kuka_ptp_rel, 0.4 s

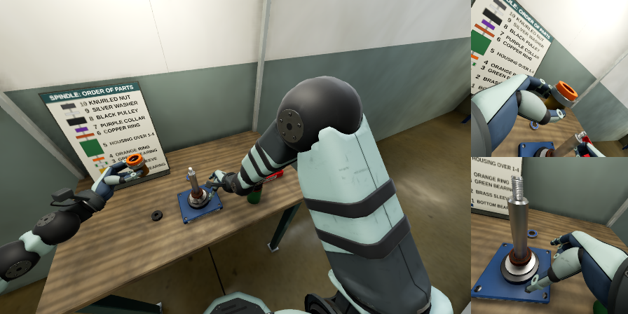R joints 141 -9 12 121 -10 28 36, 507 -18 101, 9 56 -82, 99 -17 -1, 60, tips 13 -10 103, 13 89 104, 5 36 63, -8 33 55. L joints 115 79 49 124 -15 5 -6, 518 181 256, 27 -96 -3, -96 -27 0, 31, tips 14 -15 105, 20 -59 105, 5 -59 105, -8 -36 47. Torso joints 715. Base. Camera 134 -19 603, 70 -19 -69, -26 -97 0

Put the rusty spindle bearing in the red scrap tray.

R: PTP_REL {A1 -5.06, A2 -1.06, A3 5.37, A4 -5.31, A5 7.04, A6 0.10, A7 3.04}
R: GRIP(46.1)
R: SET_thumb({thumb_x 0.0, thumb_y 8.9, thumb_z 1.2})
R: SET_index({index_x -0.5, index_y -10.4, index_z 0.9})
L: PTP_REL {A1 0.07, A2 0.04, A3 0.03, A4 0.09, A5 0.10, A6 0.06, A7 0.02}
L: GRIP(15.8)
